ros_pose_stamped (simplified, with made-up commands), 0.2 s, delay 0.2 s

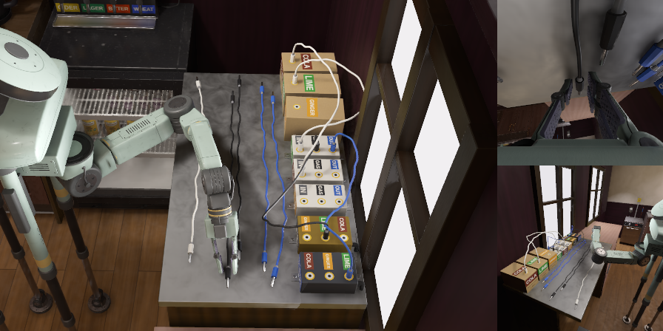R 672 -260 25, 14 -54 -83, 99 1 16, 26. Base. Camera 693 -1164 1433, 2 67 -74, 100 0 3
pose: {position: {x: 0.6720, y: -0.2603, z: 0.0247}, orientation: {x: 0.690, y: 0.662, z: -0.145, w: 0.255}}
gripper: {position: 0.0258}
base: {forward: 0.0000, left: 0.0000, turn_left: 0.000}

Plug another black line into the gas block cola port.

pose: {position: {x: 0.6719, y: -0.2600, z: 0.0247}, orientation: {x: 0.690, y: 0.662, z: -0.145, w: 0.255}}
gripper: {position: 0.0000}
base: {forward: 0.0000, left: -0.0001, turn_left: 0.000}
